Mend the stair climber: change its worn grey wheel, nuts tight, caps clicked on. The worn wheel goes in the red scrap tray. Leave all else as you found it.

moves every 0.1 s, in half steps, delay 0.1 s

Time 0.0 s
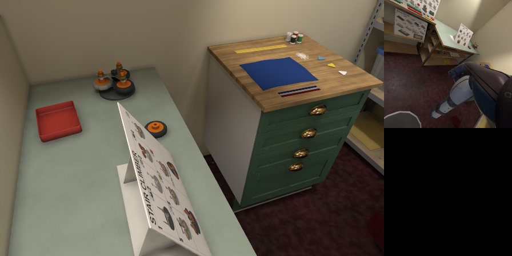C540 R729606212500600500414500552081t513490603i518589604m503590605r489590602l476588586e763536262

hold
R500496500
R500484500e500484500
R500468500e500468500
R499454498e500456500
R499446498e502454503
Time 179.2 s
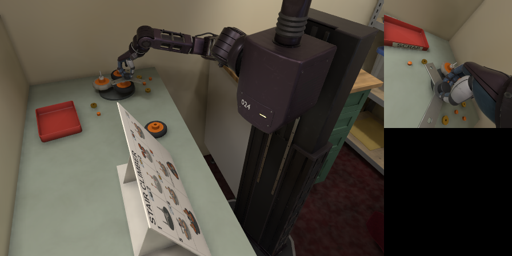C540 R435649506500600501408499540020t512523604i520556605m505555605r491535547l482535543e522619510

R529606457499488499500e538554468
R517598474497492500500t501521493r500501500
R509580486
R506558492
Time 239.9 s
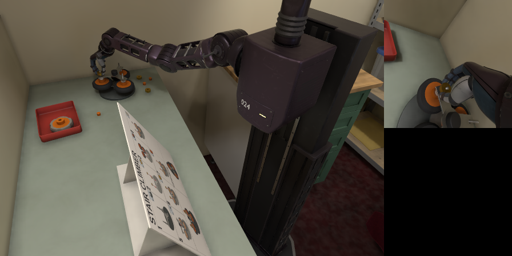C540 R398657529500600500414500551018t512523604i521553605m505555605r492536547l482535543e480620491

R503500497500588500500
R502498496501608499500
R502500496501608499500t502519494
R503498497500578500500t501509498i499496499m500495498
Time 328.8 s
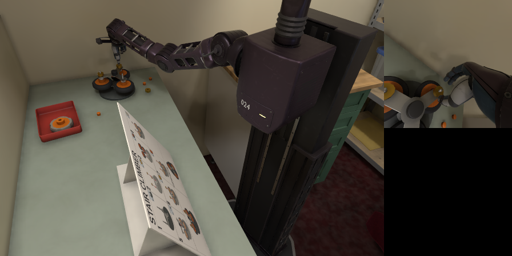C540 R415651549500600500473500596033t512517604i520562605m505562605r492534555l482533550e479620491

R501452499e499452501
R503442497e497448503
R503444497e499450501
R503452497e497452500
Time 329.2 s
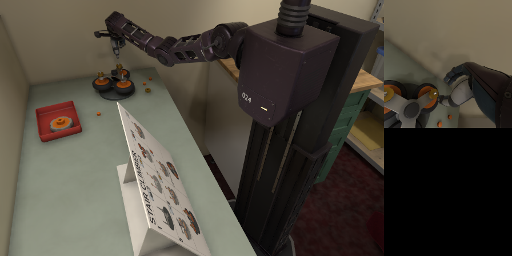C540 R415643549500600500473500596033t512517604i520562605m505562605r492534555l482533550e479612491

R502458496e497454500
R500458497e497454500
R501458499e497454500
R503464497e499456499
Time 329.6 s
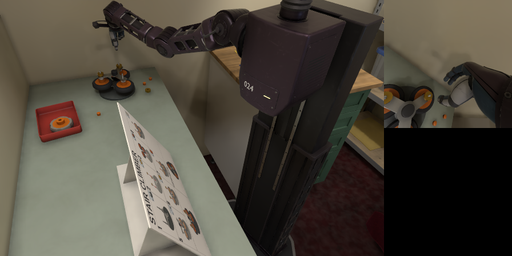C540 R415633549500600500473500596033t512517604i520562605m505562605r492534555l482533550e479603491

R502476496e500464500
Re500480500
hold
hold
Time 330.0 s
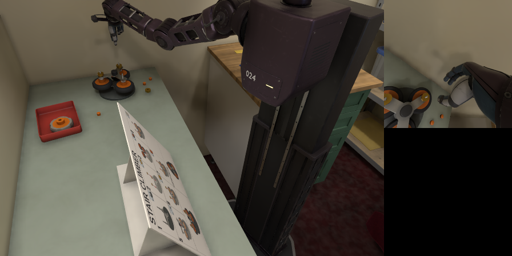C540 R415629549500600500473500596033t512517604i520562605m505562605r492534555l482533550e479597491

hold
hold
R507500496500490500500
R513506493500478500500
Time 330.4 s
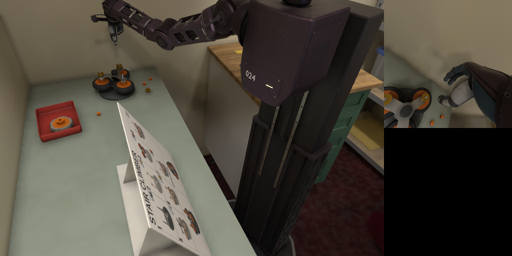C540 R415629549500600500472500596033t512517604i520562605m505562605r492534555l482533550e479597491

R529524484500464500500
R546542476500454500500
R568564467500450500500
R582578462500454500500
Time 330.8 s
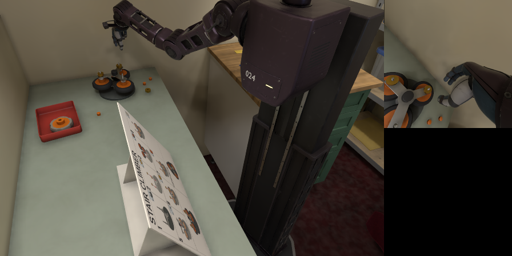C540 R421635546500600500448500586033t512517604i520562605m505562605r492534555l482533550e487606491

R586588461500460500500
R584592461500464500500
R578598461499468499500
R571598465499474499500
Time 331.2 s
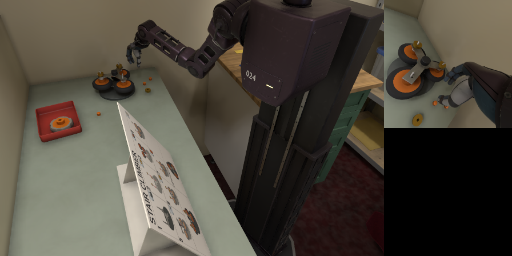C540 R438653538500600500426500568033t512517604i520562605m505562605r492534555l482533550e508622486

R556590473500482500500
R540578479499488501500
R523560484500492500500
R512542492500496500500
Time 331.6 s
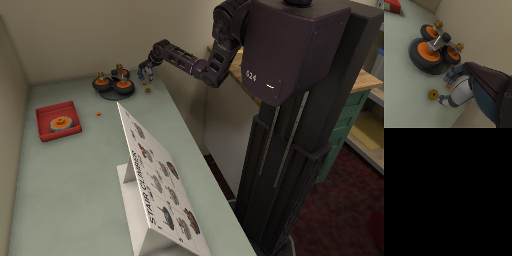C540 R449670533500600500419500558033t512517604i520562605m505562605r492534555l482533550e521629481

R504522496
R500506497
hold
hold
hold
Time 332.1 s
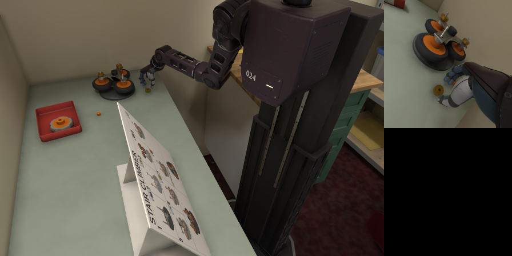C540 R450674533500600500418500557033t512517604i520562605m505562605r492534555l482533550e522630479

hold
hold
R499498499
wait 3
R500510497
R500524494
R500528494
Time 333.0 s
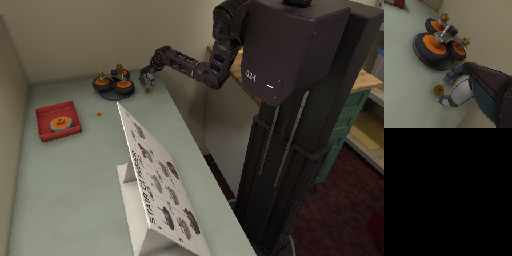C540 R449676533500600500418500557033t512517604i520562605m505562605r492534555l482533550e522630479

R499524496t501505500i499496500m500495500
R499516499
R500508497i500496500m500495500
R500502497t500504500i500496500m500495500
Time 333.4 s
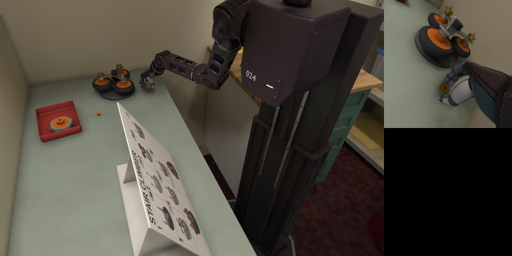C540 R449680533500600500418500557025t513521604i520558605m505558605r492534555l482533550e521630479

R500500497500498500500i500496500
Rt500499500i500501500m500499500
R500498497t500504499i500499500m500498499r500500499
R500494497t501509498i499497499m500496498r500500498l500500498
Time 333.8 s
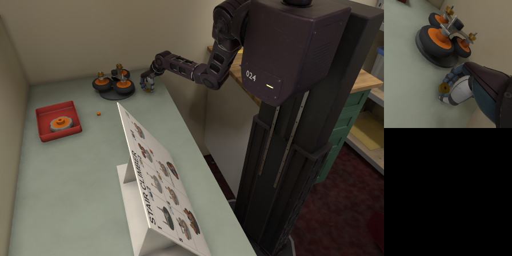C540 R449681533500600500418500557022t513521604i520557605m505555606r492534555l482533550e521630479

R500488497t501512497i499495499m500495498r500500497l501500498
R500474497l501500498
R500460497t501511497i500493498m499494498r500500498l501500498
R496440496r500500498
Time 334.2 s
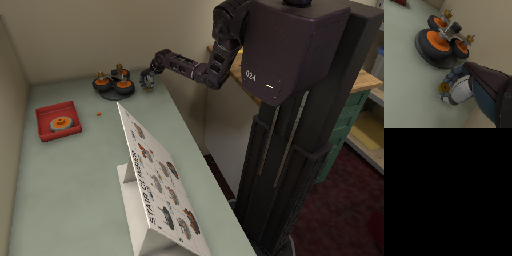C540 R449677533500600499418500557019t513524604i520557605m506554605r492533553l482533548e522630479

R487426495r500500498l500500498
R469412490500496500500m500495498r500500498l500500498
R450406484500492500500
R429408476500486500500r500500498l500501498
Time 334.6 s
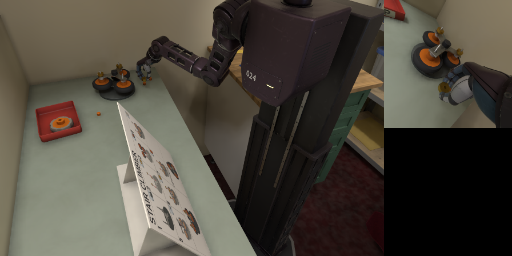C540 R445662532500600500417500555018t513524604i521556605m505553605r492533550l482533545e521629482

R418424473500482500500e446456545
R418448473500478500500e455446552
R430472477500478500500r500501499l500501499e461452544
R451492482500478500500
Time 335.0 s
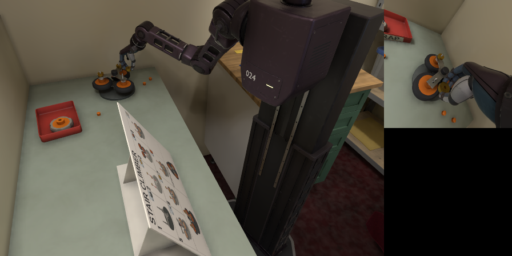C540 R429649527500600500410500544018t513524604i521556605m505553605r492533549l482534544e512621490

R469508487500480500500
R485510492
Rr500501499
hold
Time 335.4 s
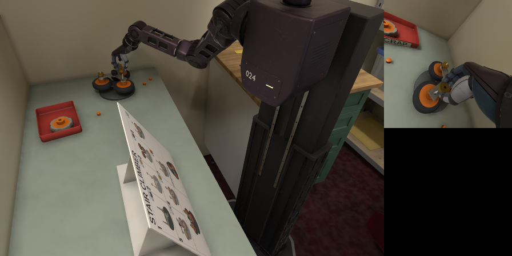C540 R424650525500600500406500534018t513524604i521556605m505553605r492534548l482535543e507616493

hold
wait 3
R503500497
hold
hold
